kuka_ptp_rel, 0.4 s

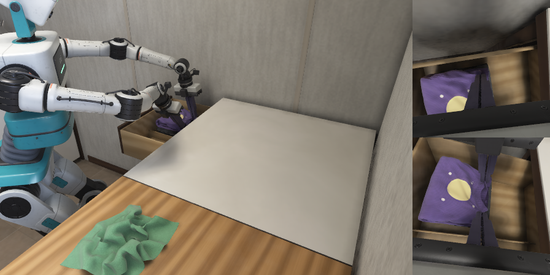R joints 74 2 -97 69 -126 52 35, 583 119 726, 45 31 -83, 69 -72 11, 3. L joints 82 18 -101 44 -89 65 71, 668 204 725, 19 -3 -98, 68 -71 15, 2. Torso joints 271. Base. Camera 341 -1152 1417, 24 83 -51, 96 -28 -1

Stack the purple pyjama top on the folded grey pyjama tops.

R: PTP_REL {A1 -0.04, A2 0.19, A3 0.03, A4 -0.08, A5 0.11, A6 -0.18, A7 -0.25}
R: GRIP(18.1)
L: PTP_REL {A1 -0.19, A2 -0.49, A3 0.04, A4 -0.78, A5 0.07, A6 -0.03, A7 -0.30}
L: GRIP(17.4)
